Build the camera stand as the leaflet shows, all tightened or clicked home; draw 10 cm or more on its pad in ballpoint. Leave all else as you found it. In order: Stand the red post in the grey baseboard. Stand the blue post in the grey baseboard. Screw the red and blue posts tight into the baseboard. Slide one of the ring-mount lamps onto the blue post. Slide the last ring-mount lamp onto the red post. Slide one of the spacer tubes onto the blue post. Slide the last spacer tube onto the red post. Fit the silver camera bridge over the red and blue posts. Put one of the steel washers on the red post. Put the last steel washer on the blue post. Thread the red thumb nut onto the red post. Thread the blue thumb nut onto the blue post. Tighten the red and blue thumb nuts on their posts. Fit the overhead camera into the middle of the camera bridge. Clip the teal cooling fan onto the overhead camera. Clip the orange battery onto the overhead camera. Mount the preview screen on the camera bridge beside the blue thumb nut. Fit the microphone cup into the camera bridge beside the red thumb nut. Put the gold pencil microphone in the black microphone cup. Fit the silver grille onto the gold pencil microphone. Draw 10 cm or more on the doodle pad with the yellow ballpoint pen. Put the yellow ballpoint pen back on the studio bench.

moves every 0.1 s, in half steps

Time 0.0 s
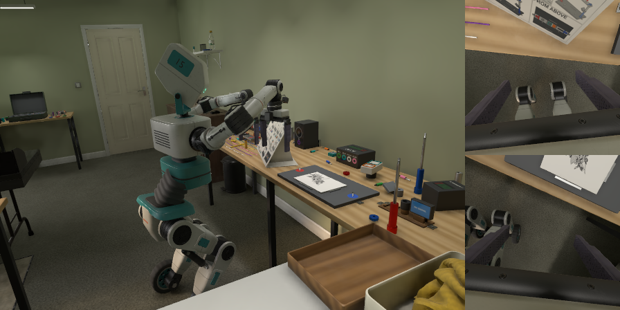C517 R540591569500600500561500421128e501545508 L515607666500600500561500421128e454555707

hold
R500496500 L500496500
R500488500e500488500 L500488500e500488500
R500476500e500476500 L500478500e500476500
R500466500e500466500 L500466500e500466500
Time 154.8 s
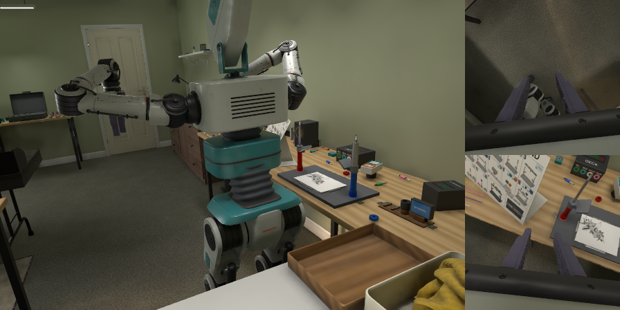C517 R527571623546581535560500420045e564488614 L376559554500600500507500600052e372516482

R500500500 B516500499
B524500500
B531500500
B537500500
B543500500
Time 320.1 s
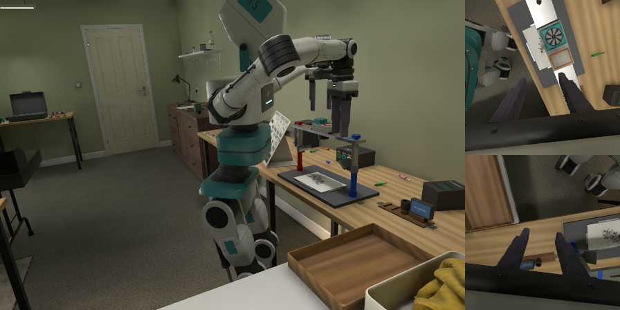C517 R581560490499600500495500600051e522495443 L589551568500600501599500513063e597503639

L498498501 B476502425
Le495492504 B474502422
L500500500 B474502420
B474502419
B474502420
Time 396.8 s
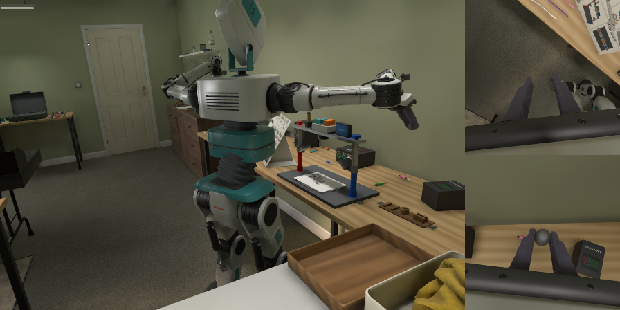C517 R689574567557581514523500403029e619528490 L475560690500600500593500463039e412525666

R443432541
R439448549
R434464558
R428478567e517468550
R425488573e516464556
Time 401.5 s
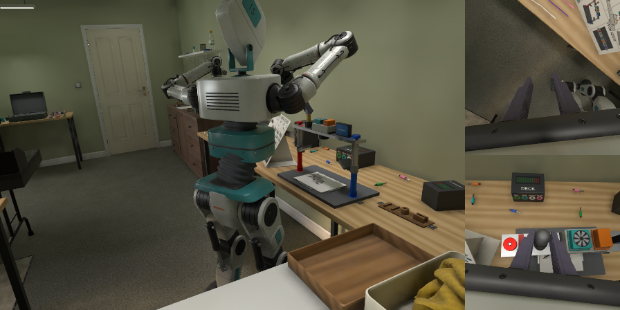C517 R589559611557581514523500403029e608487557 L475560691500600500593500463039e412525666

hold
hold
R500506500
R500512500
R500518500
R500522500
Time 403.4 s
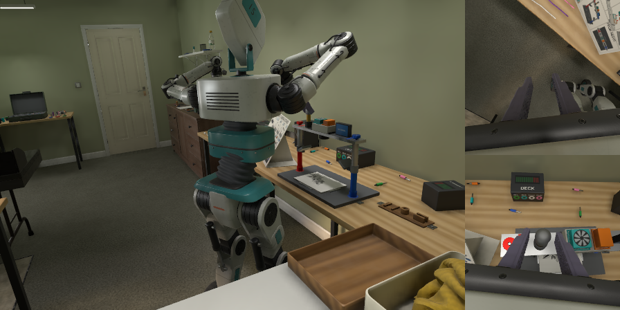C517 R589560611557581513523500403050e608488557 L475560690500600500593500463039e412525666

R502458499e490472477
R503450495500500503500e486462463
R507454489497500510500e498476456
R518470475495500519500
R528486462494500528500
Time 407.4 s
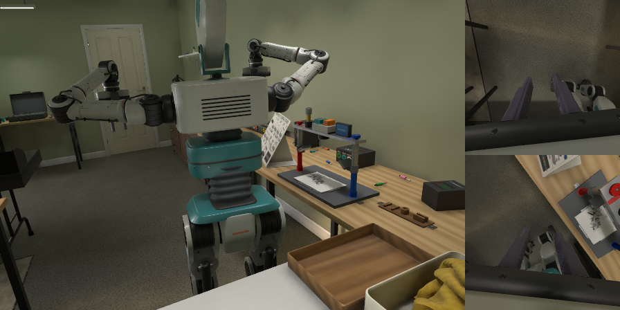C517 R525546619500600500592500462050e591502593 L366560575500600501584499554039e348525509

B489500533
L501500503 B492500524
R500500500 B496500514
R503500499500502500500 L501500503
B505500501
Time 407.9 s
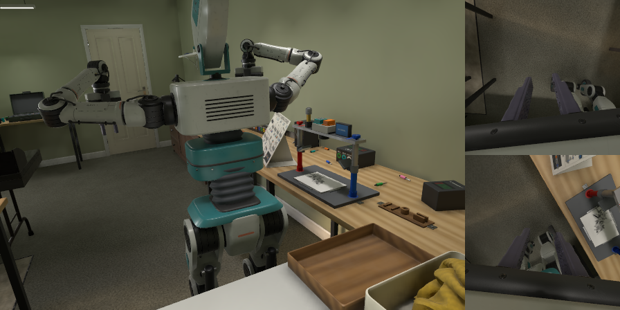C517 R518546618500600500595500469050e586502597 L363560561500600501580499560039e350525495

B513500500
B523500500
L499502504 B531500500
B539500500
B546500501
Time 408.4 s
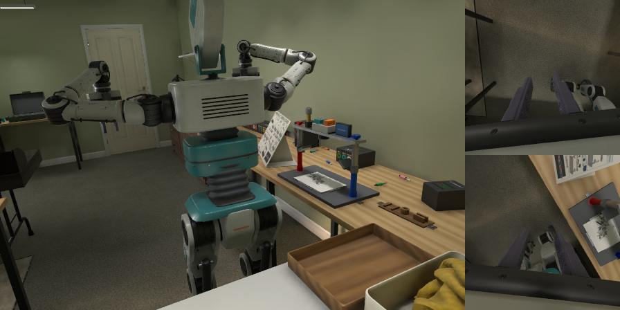C517 R513546631500600500595500469050e582502610 L358560574500600500580500560039e346525508

B553500501
B558500501
B562500500
B565500500
B568500500
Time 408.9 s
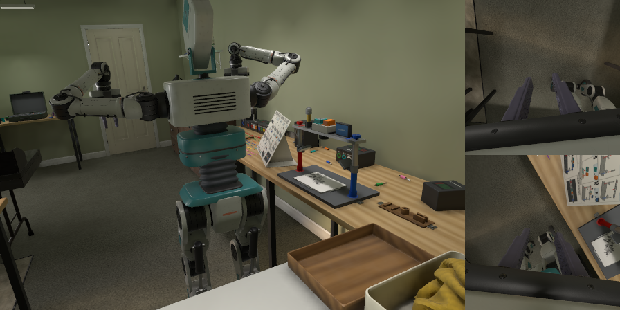C517 R502546661500600500595500469050e570502640 L347560605500600500580500560039e334525538

B569500501
B569500501
B567500501
B565500500
B561500500
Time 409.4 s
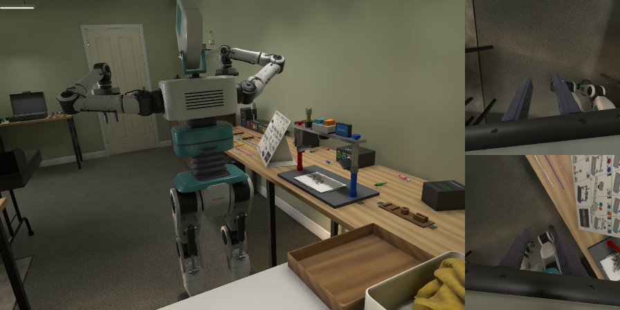C517 R489546697500600500595500469050e557502676 L334560640500600500580500561039e321525573

B556500501
B550500501
B544500500
B537500500
B529500500
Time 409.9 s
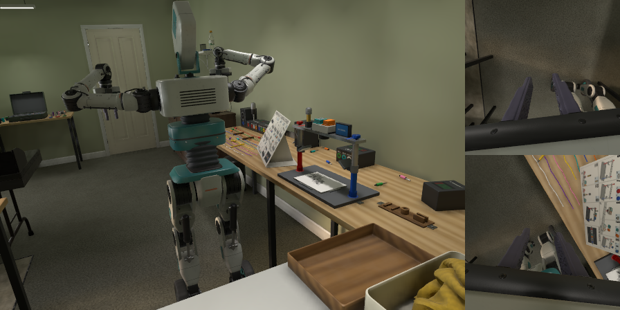C517 R479546722500600500595500469050e548502701 L324560665500600500579500561039e312525598

B520500500
B511500500
B505500499
B505500491
B510500479
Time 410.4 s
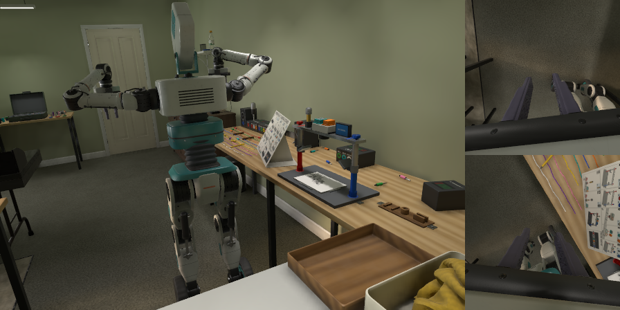C517 R478546727500600500595500468050e546502706 L323560672500600500580500560039e310525605

R501502503 L501500504 B517500466
B523499455
B528499446
R502500501 L501500502 B532498438
R502500500 B535498431
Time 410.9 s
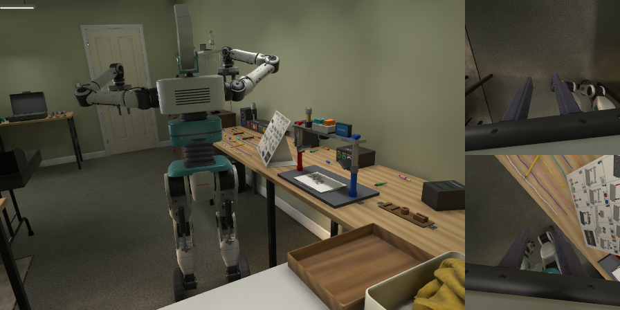C517 R491546732500600500589500454050e557502699 L329560701500600500588500547039e306525643

B537497427
B538497425
R502500500 B538497424
B537498426
B535498430
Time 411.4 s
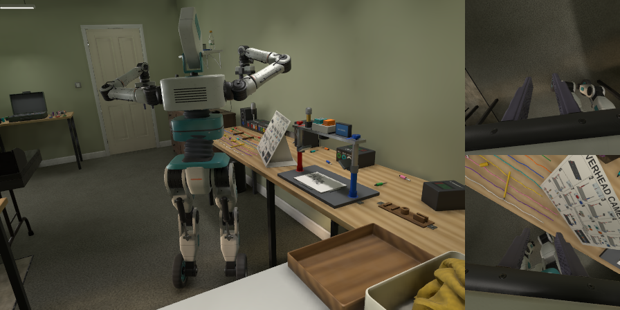C517 R518546736500600500572500431050e572502685 L353560752500600500598500520039e315525703

B532498436
B528498443
B523499453
R498500499 B518499464
L497500497 B513500475
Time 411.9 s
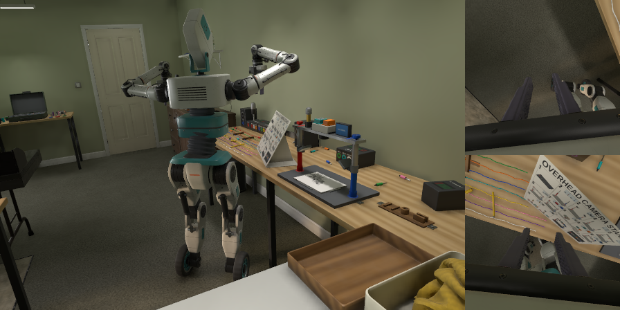C517 R539546733500600500555500416050e579502673 L383560786500600500600500497039e331525742

R498500501 B506500487
L497500499
R497498499
hold
hold
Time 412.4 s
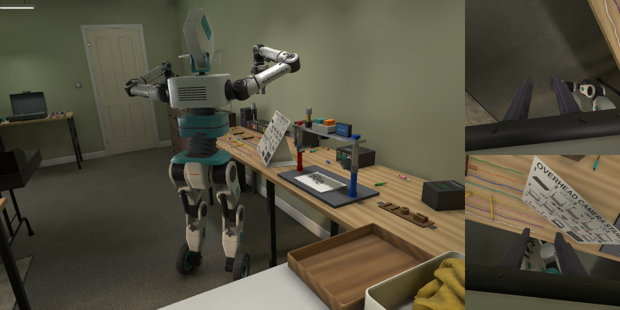C517 R540546732500600500553500415050e579502672 L385560788500600500600500495039e333525745

L500500500
hold
hold
hold
R491518510500500500486
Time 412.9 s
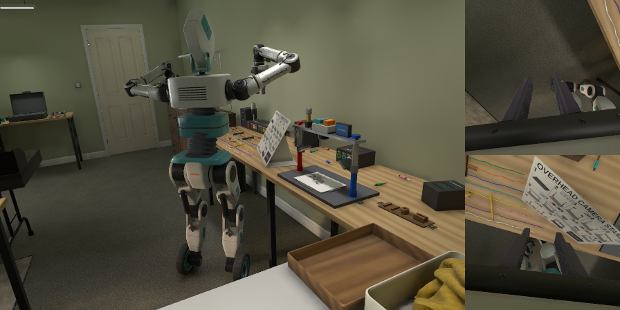C517 R540547733500600500553500415050e579502672 L385560788500600500600500495039e333525745

R480536520
R469558531500498500500
R459574540
R454582544
R454584544500498500500e486510554
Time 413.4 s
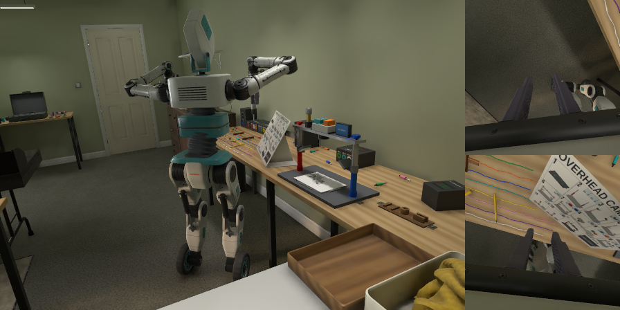C517 R532563741500600499553499415036e578504683 L385560788500600500600500495039e333525745

R453584547e481510558
R453582547e478516561
R453584547503498501500e476524562
R455584546e473526561
R455584546503498501500
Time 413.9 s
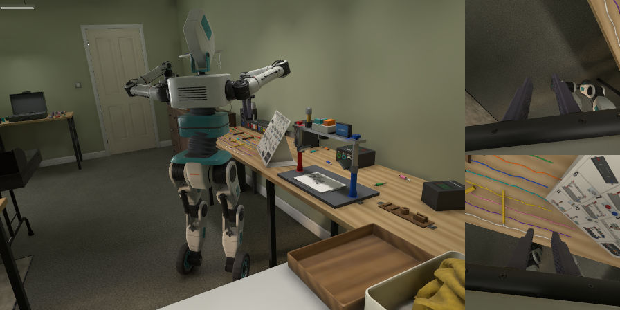C517 R518588755500600499555499416036e570509701 L385560788500600500600500495039e333525745

R455584546
R453584547
R453584547500498500500
R453584547
R455582546503498501500
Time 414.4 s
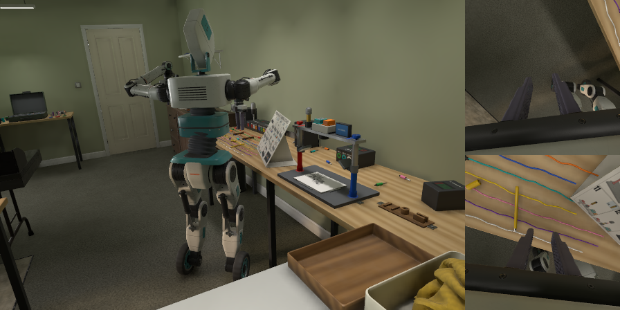C517 R504612767500600499556499417036e558521718 L385560788500600500600500495039e333525745

R455582546
R455584546502498499500
R455582546502498499500e437548538
R458574543
R469558532
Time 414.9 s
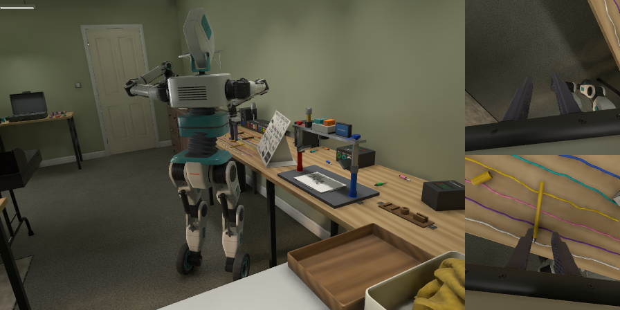C517 R493632778500600499558499418036e542535729 L385560788500600500600500495039e333525745

R480540522
R490518514503498501500
R498504505
hold
hold
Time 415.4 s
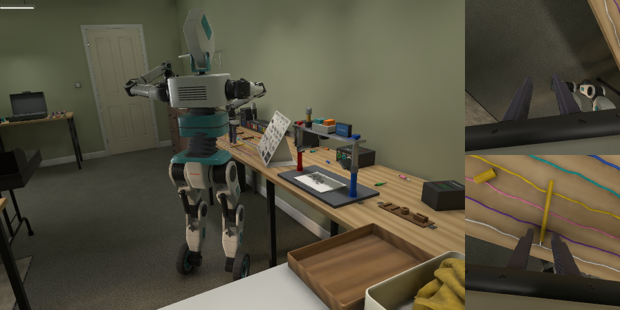C517 R491637781500600500558500419036e537540731 L385560788500600500600500495039e333525745

R499518498500502500500
R498536494
R499538496
R502528499
R502516499
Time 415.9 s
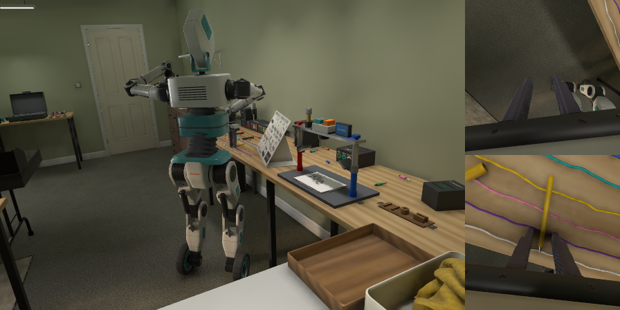C517 R491645780500600500557500418036e536544730 L385560788500600500600500495039e333525745

R500506500
hold
hold
R500500500500500500464
hold
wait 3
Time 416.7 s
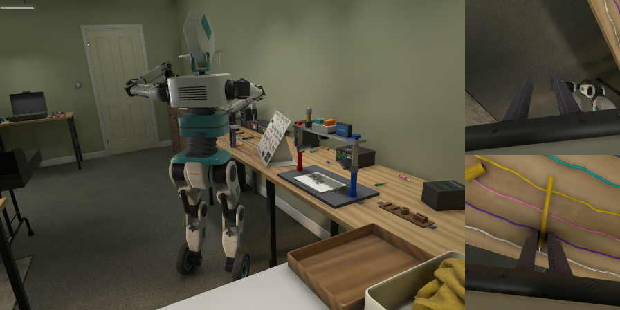C517 R490645780500600500557500418019e536544730 L385560788500600500600500495039e333525745

hold
hold
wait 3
R500478500
R501456497
R514440486
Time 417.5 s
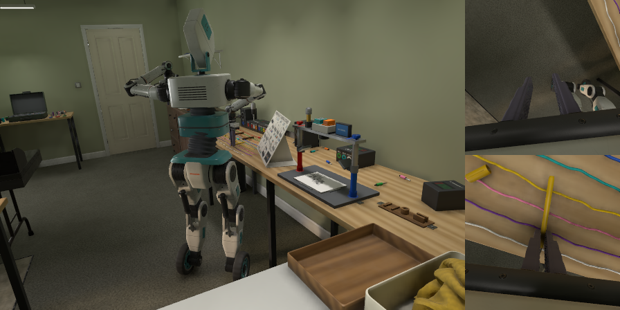C517 R491640780500600501557500418008e537541730 L385560788500600500600500495039e333525745

R528434473
R540426462
R547422453
R551422452
R553422451
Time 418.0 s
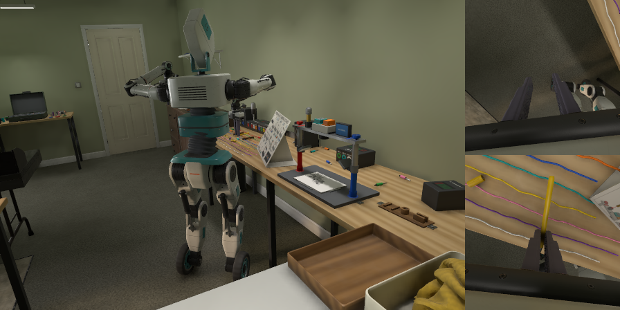C517 R501620770500600501557501418008e554527722 L385560788500600500600500495039e333525745

R552422449e556448448
R550422450e549448446
R550422450
R553420451
R553422451
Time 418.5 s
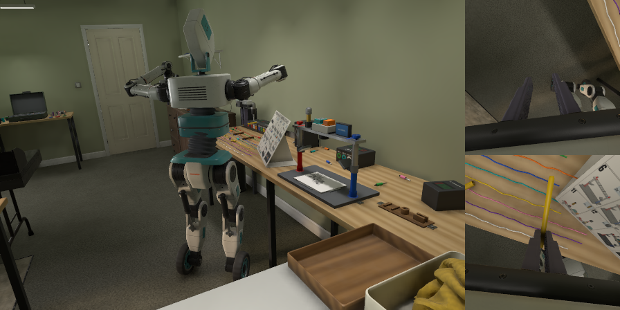C517 R514601758500600501557501418008e569514705 L385560788500600500600500495039e333525745

R551422452
R551422452
R553420451
R553420451e523476428
R551422452
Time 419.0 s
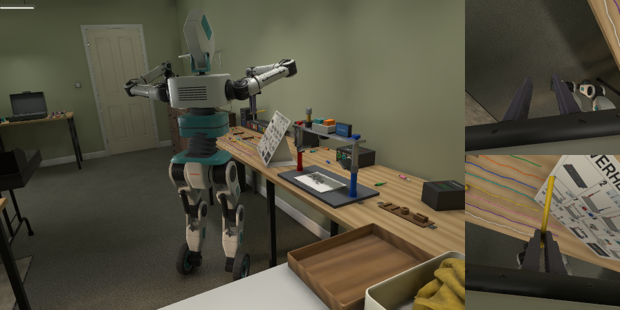C517 R529577743500600501557501418008e578508685 L385560788500600500600500495039e333525745

R549424453
R546428456
R536444466
R526462478
R513482489
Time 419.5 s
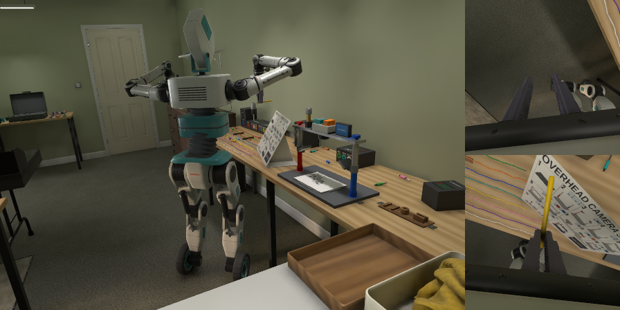C517 R540560733500600501558501418008e581507671 L385560788500600500600500495039e333525745

hold
R500500500
hold
hold
B500500496
B500500489
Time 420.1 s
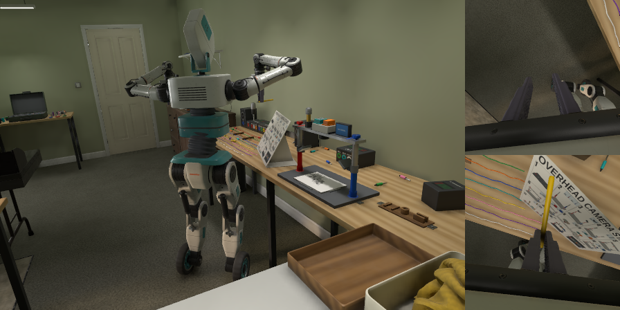C517 R541559732500600500557500418008e581507670 L386560789500600500600500495039e333525746

B500500481
B500500474
R502500499 B500500466
L503500501 B500500459
B500500452
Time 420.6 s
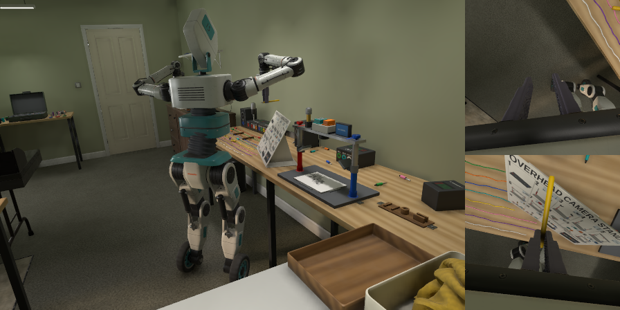C517 R548559719500600500546500411008e581507655 L402560796500600500598500482039e343525758

B500500446
B500500441
B500500436
B500500431
R500500497 B500500426
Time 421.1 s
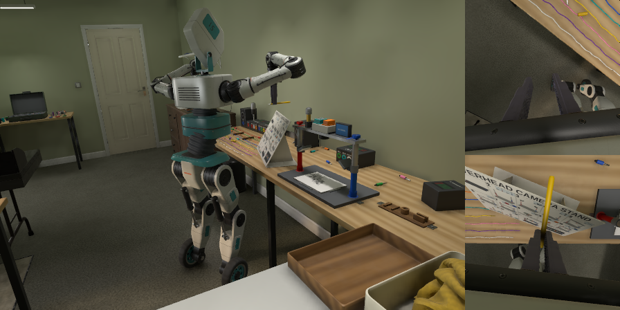C517 R558559693500600500523500403008e575507625 L435560803500600500591500459039e367525780

B500500423
L501500499 B500500421
B500500420
B500500418
B500500418
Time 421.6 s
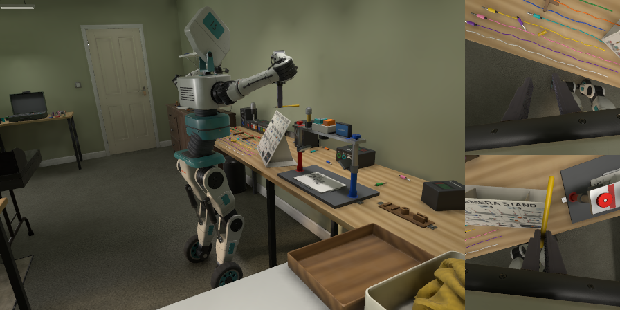C517 R561559658500600500493500400008e556507588 L477560800500600500574500433039e405525799

B500500418
B500500419
B500500421
B500500424
B500500428
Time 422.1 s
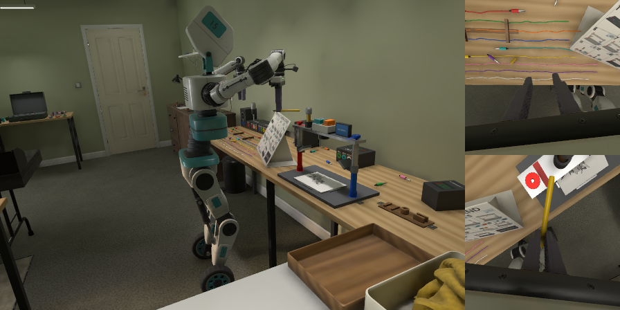C517 R553559625500600500463500407008e527507559 L515560786500600500551500414039e447525806

B500500432
B500500436
B500500441
B500500447
R500500502 L500500502 B500500453
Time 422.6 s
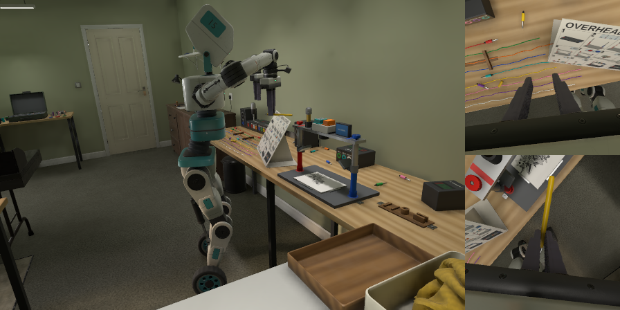C517 R540559602500600500443500418008e499507544 L540560767500600500530500405039e479525803

B500500460
B500500467
R502500500 L498500502 B500500475
B500500482
R502500502 L498500502 B500500490
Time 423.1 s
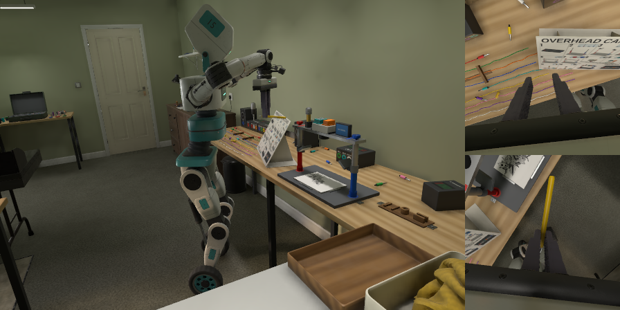C517 R534559594500600500435500424008e484507539 L549560758500600500520500402039e495525798

R500500502
hold
hold
hold
R502504500502508500500
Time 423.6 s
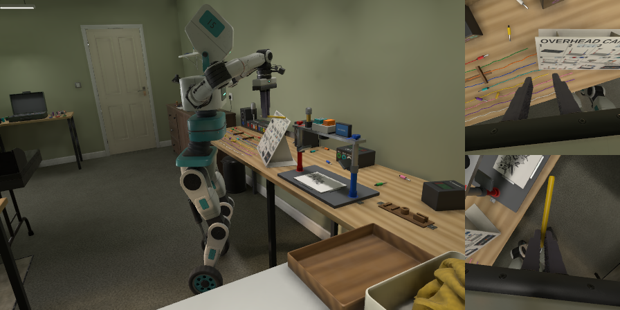C517 R533560593500600500434500425008e484507539 L550560758500600500520500402039e495525798

R504508502502516498500
R508512501504524496500
R510514501506532495500
R510516501508536495500
R510518501508536495500
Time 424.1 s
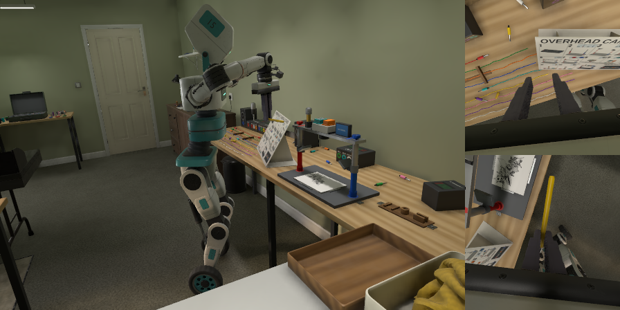C517 R536563594504600504416506446008e482509537 L550560758500600500520500402039e495525798

R512518501508536495500
R512518501508536497500
R510516501510534497500
R510516501510534497500
R510518501508536497500e489504495
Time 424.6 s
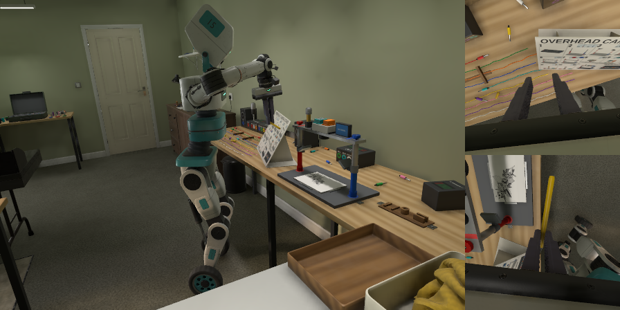C517 R538568594509599510404511474008e480513535 L550560758500600500520500402039e495525798

R510518503508536499500e489502495
R512516503510536499500
R512516501512536499500
R510516501512536499500
R510516501510536499500
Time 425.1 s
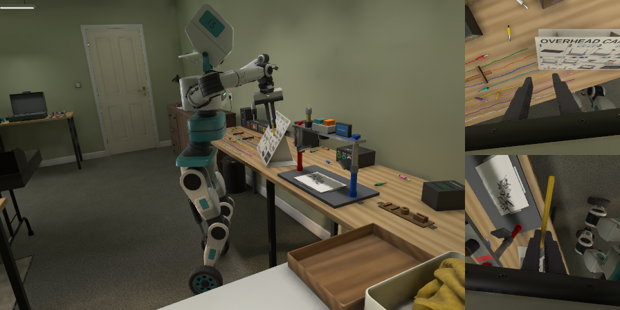C517 R542573595515598516402513513008e477515534 L550560758500600500520500402039e495525798

R512518501510534499500
R512518501512534501500
R510516501512534501500
R510516501512534501500
R510516501512534501500
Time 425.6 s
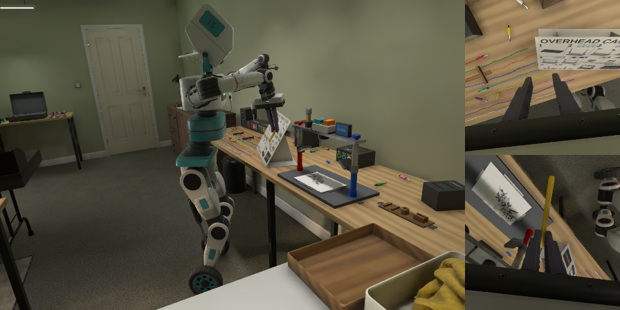C517 R545578595520596521411509546008e475518532 L550560758500600500520500402039e495525798

R512516501514534503500
R512516501514534503500
R512516501514534503500e490504497
R510516503514534503500
R510516501514534503500
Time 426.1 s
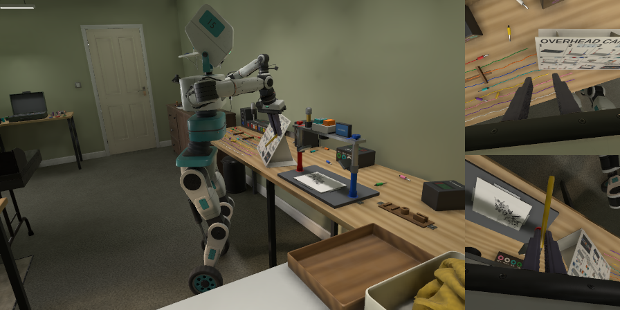C517 R548582595525593526431498572008e472521531 L550560758500600500520500402039e495525798

R510518501515534505500
R512516501515534505500
R512516501515534505500
R510516501517532504500
R510516501517532504500
